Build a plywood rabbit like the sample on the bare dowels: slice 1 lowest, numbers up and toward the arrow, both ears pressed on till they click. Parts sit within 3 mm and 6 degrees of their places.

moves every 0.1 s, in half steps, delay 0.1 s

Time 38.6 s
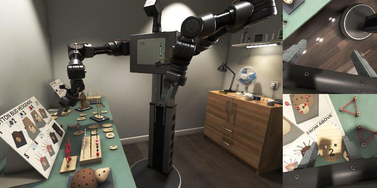C512 R379579466447585507515501599057e394485504 L527541406479597514555500583104e600451394

B472502429
B474502435
B477502444
R501500496 B481501454
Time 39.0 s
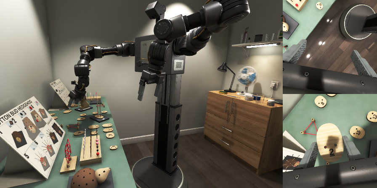C512 R376579510450585518536501593057e398485544 L508541420482597518572500570104e576451392

L504502495 B486501466
R501500493 B491501479
L501502496
R500500494 L501500496
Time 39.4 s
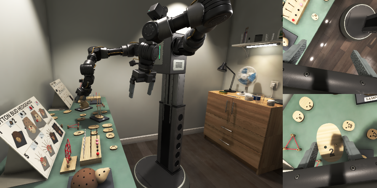C512 R379579533452585523546501589057e404485563 L500541428484597520579500561104e564451394

hold
hold
L500500503
hold
